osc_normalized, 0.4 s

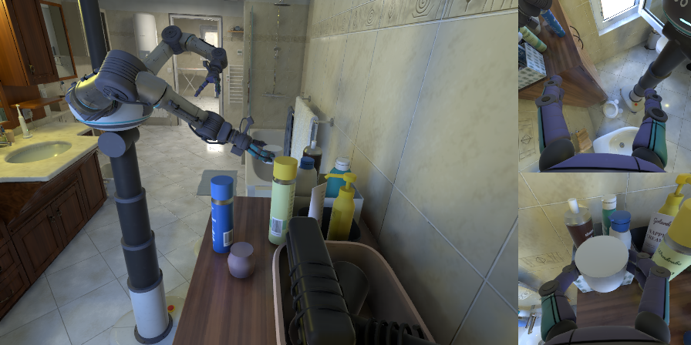R 512 -296 186, 92 -16 -36, -18 -98 0, 45, tips 0 -30 96, 8 26 97, -8 26 97. L 305 82 276, -22 -72 -65, -85 47 -23, 83, tips 0 50 96, 8 -49 97, -8 -49 97. Camera 436 -962 441, 6 90 -42, 100 -5 4

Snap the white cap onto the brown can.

[0.160, 0.084, 0.163, 0.002, 0.005, 0.063, 0.26, 0.000, 0.000, 0.000, 0.000, 0.000, 0.000, 0.000, 0.000, 0.000, 0.000, 0.000, 0.000, 0.000, 0.000, 0.000, -1.00, 0.000, 0.000, 0.000, 0.000, 0.000, 0.000, 0.000, 0.000, 0.000]
